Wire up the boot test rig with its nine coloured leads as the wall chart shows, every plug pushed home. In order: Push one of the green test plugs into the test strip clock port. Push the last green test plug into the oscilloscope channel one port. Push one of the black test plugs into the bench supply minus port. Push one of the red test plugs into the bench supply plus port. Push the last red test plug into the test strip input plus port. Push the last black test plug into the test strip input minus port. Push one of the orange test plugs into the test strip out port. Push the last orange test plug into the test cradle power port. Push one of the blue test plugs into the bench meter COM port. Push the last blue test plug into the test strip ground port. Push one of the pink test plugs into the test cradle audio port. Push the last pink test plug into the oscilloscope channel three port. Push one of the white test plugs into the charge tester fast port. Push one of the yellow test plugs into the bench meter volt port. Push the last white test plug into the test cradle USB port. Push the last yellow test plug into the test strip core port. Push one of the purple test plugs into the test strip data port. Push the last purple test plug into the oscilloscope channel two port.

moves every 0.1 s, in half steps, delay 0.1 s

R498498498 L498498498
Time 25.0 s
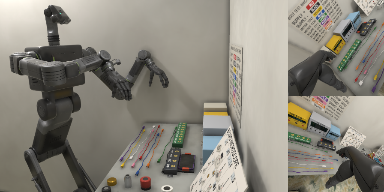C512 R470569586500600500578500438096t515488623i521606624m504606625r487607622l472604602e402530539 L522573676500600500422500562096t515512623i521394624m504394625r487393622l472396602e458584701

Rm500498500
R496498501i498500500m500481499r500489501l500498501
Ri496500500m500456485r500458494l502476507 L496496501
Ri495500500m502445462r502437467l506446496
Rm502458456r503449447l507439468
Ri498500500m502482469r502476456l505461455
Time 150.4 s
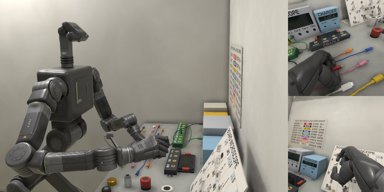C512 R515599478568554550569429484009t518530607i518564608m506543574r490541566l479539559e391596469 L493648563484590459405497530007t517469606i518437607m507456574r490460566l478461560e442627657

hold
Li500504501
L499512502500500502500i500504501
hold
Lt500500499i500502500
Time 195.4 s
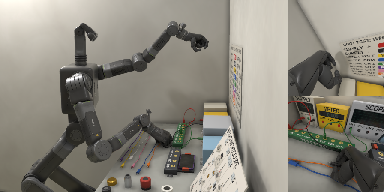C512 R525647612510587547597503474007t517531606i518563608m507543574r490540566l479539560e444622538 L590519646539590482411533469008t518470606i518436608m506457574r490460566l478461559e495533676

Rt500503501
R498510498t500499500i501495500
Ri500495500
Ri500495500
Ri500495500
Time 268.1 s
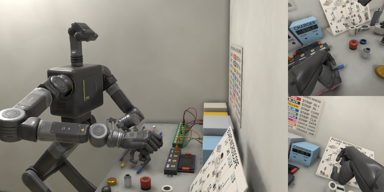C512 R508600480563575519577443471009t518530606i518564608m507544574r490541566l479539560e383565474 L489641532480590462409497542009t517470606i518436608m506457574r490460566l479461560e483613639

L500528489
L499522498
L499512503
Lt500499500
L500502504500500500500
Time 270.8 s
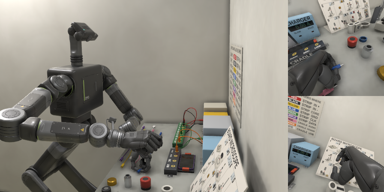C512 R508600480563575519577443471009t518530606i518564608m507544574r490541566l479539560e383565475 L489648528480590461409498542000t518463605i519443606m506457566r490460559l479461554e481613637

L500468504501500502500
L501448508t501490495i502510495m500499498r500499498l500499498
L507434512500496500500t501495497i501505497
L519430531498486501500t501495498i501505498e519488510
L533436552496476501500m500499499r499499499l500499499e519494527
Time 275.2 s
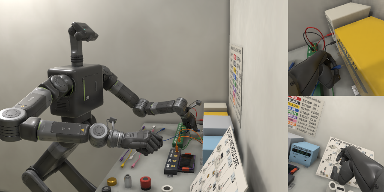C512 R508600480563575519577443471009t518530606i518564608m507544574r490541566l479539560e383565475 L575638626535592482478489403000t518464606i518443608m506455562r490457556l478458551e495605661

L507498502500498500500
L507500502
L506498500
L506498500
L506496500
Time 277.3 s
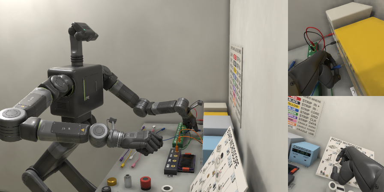C512 R508600480563575519577443471009t518530606i518564608m507544574r490541566l479539560e383565475 L576638626535592483481489402000t518464606i518443607m506455562r490457556l478458551e495604659

hold
L498500501501500508500
L498500501503502514500
L500498500502502510500
hold
hold
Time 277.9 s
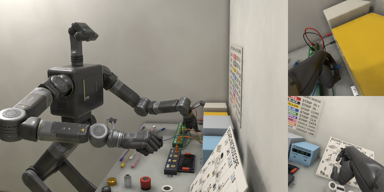C512 R508600480563575519577443471009t518530606i518564608m507544574r490541566l479539560e383565475 L576638625528595484481489402000t518464606i518443607m506455562r490457556l478458551e497603657

L501498504
L503498503
L506498500
L506498500
L506496500
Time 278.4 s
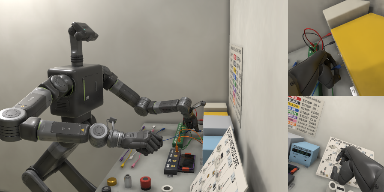C512 R508600480563575519577443471009t518530606i518564608m507544574r490541566l479539560e383565475 L577639625528595484481489402000t518464606i518443607m506455562r490457556l478458551e497602657

hold
Lt501492496i502508496
Lt501490495i502510495
Lt501489494i502511494
Lt502486493i502514492
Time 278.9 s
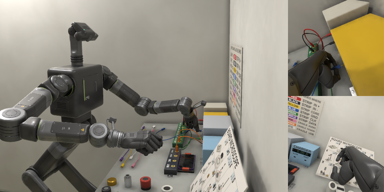C512 R508600480563575519577443471009t518530606i518564608m507544574r490541566l479539560e383565475 L577638625528595484481489402000t518464606i519443608m506455562r490457556l478458551e498602656

L504498499t502485492i503515491
L506498498t502484491i503516490
L506496498t503485491
hold
hold
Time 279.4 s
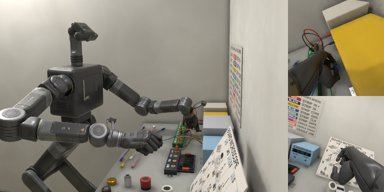C512 R508600480563575519577443471009t518530606i518564608m507544574r490541566l479539560e383565475 L578638625528595484482489402000t517463605i519443608m506455562r490457556l478458551e498601656

L500498500
L494498502
L491498504
L487498505t502486493i502514491
Lt501491496i501510494
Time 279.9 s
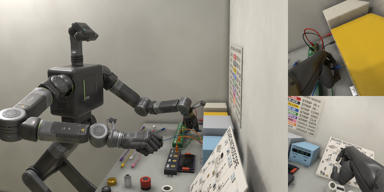C512 R509600480563575519577443471009t518530606i518564608m507544574r490541566l479539560e383565475 L576638625528595484481489402000t518463606i519443608m506455562r490457556l478458551e497602657

Lt501494498i501508496
Lt501494497
hold
L499498503
L499498503497502493500
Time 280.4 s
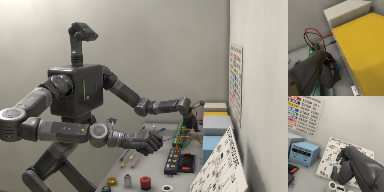C512 R508600480563575519577443471009t518530606i518564608m507544574r490541566l479539560e383565475 L576638626528595484481489402000t518464606i519443608m506455562r490457556l478458551e497603657

L497498503497506486500
L498498505496506484500
L499496503496506484500e489510526
L501496502496504489500
L501498502499502496500
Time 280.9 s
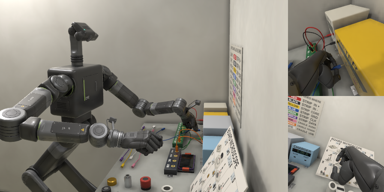C512 R508600480563575519577443471009t518530606i518564608m507544574r490541566l479539560e383565475 L576638626538590480475489404000t518464606i519443608m506455562r490457556l478458551e494606662

L503500501
L504498500
L506498500
L506498500
L506498500
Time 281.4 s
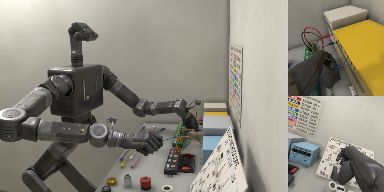C512 R508600480563575519577443471009t518530606i518564608m507544574r490541566l479539560e383565475 L577638625539590480475489404000t518464606i519443608m506455562r490457556l478458551e494606663

L504498500
L503498501
hold
L501496502
hold
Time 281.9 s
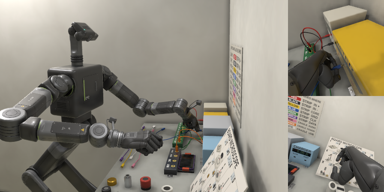C512 R508600480563575519577443471009t518530606i518564608m507544574r490541566l479539560e383565475 L578638625539590480475489404001t518464606i519443608m506455562r490457556l478458551e495605662

Lt501490496i501510494
L504498500t502488494i502512492
L508498499t501489495i502510493
L510496498t502492496i502508495
L512496498t502491496i502510495
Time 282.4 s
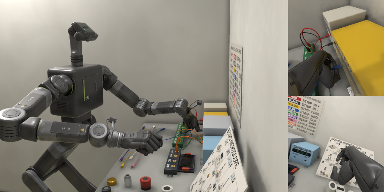C512 R508600480563575519577443471009t518530606i518564608m507544574r490541566l479539560e383565475 L579638625539590480475489404000t517464606i518443608m506455562r490457556l478458551e495605661

L514498497t502489495i502512493
L514496497t502488494i502513492
L516496496t503486493i503515491
L518496495t504485492i503516489
L518494495
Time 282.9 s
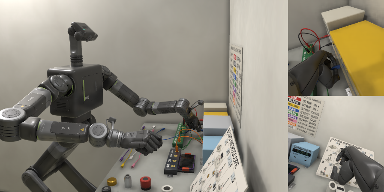C512 R508600480563575519577443471009t518530606i518564608m507544574r490541566l479539560e383565475 L581638625538590480476489404000t515463605i520442608m506455562r490457556l478458551e496604659

L516494496
L516494496t505485492i504516491
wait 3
L513496495
hold
L512498493
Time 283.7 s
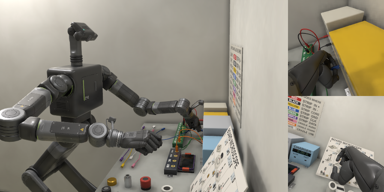C512 R508600480563575519577443471009t518530606i518564608m507544574r490541566l479539560e383565475 L581638624539590480476489404000t514463605i518442608m506455562r490457556l478458551e496603659

hold
hold
hold
hold
L511502496
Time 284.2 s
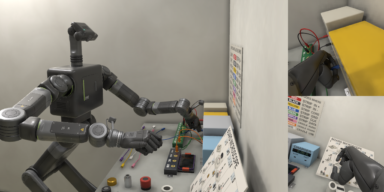C512 R508600480563575519577443471009t518530606i518564608m507544574r490541566l479539560e383565475 L581638624539590480476489404000t514463605i518442608m506455562r490457556l478458551e496603659

L511504496
L510504494
L506500493
L505496492
L505494492
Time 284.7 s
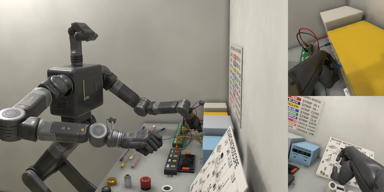C512 R508600480563575519577443471009t518530606i518564608m507544574r490541566l479539560e383565475 L582638624539590480476489404000t515463605i518442608m506455562r490457556l478458551e496603658

L506492493
L507492497
L506492500
L507494502
L508496503
L507498502
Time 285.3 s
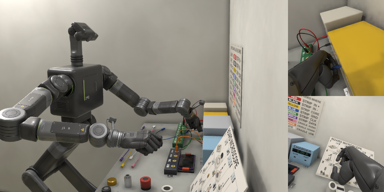C512 R508600480563575519577443471009t518530606i518564608m507544574r490541566l479539560e383565475 L582638624539590480475489404000t515463605i518442608m506455562r490457556l478458551e497603658

L506498500
L507498495
hold
hold
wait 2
L502498499
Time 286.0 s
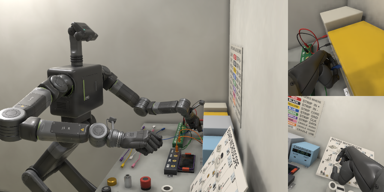C512 R508600480563575519577443471009t518530606i518564608m507544574r490541566l479539560e383565475 L582638624539590480475489404000t515463605i518442608m506455562r490457556l478458551e496603658

L497498503t503489494i503513492
Lt501496498i501505498
Lt499500500i500499500
Lt500501500
L498500501t500502501i500498500
Lt500502500i500498500
